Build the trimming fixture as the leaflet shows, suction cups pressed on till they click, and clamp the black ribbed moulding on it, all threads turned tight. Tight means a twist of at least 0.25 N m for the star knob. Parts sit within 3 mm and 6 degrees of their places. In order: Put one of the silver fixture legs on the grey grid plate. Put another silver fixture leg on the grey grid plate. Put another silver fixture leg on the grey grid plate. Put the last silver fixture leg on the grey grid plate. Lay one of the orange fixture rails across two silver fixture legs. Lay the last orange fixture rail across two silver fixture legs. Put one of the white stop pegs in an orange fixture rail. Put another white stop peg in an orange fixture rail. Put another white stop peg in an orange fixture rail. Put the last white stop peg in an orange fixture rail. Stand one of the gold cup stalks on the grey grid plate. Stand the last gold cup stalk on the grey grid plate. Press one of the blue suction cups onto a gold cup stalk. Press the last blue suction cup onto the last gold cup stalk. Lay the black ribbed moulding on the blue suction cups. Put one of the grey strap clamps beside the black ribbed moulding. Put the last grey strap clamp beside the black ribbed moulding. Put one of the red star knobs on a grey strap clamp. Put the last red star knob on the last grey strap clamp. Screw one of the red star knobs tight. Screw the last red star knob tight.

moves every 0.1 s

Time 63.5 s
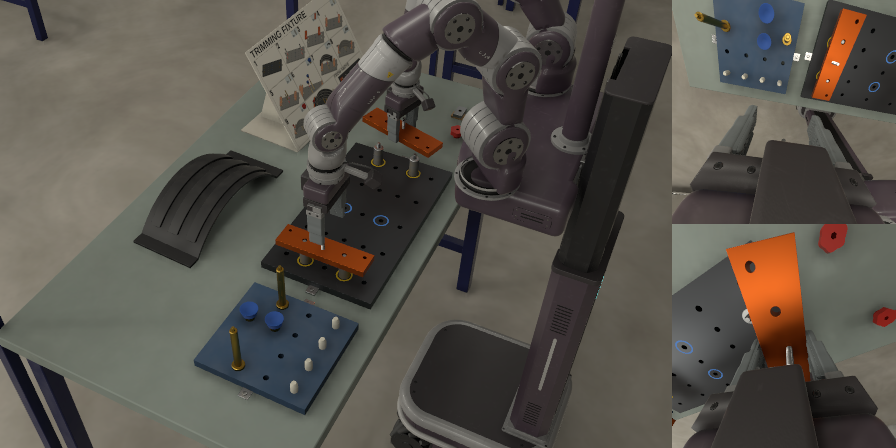C544 R537801647501600501568499573058e555677640 L490756515500600500544500590074e541652530

R491500478499478501500
R495506487500487501500
R498505495500494500500
R500501499
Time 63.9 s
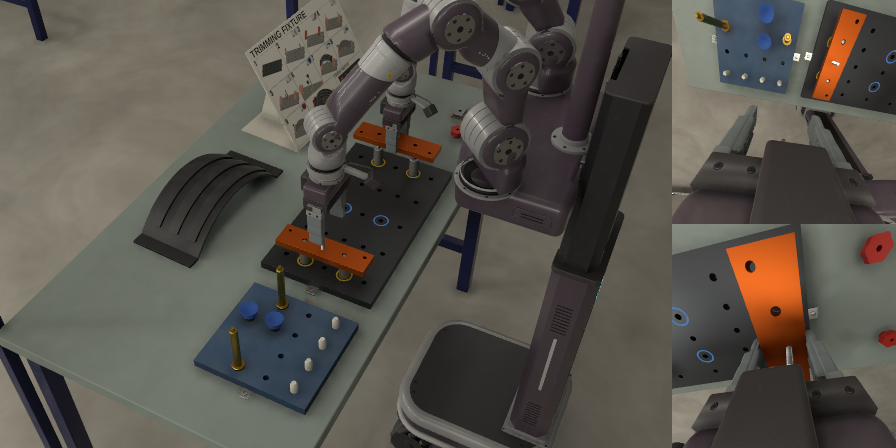C544 R533803639501600500545499589058e553679635 L490756515500600501544499590074e541652530

hold
R501497500500500501500
hold
hold
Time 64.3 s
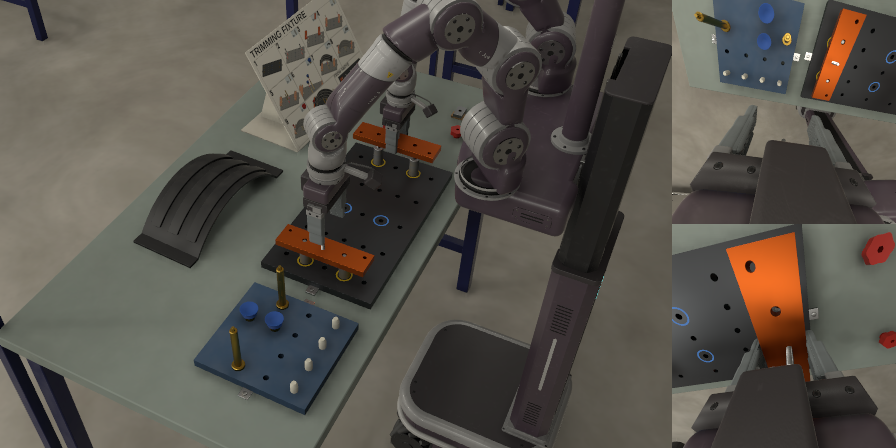C544 R533803639500600500545500589058e553679636 L491756515500600501544499590074e541652530

hold
hold
hold
R502498501
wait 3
